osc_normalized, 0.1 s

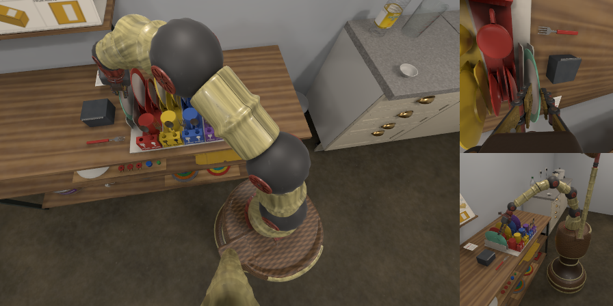R 740 341 199, 43 24 -87, 16 93 33, 18. Base. Camera 31 169 837, 36 -18 -92, -44 -90 0

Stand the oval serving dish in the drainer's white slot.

[-0.029, -0.019, 0.067, 0.006, 0.013, -0.028, 0.73, 0.000, 0.000, 0.000]
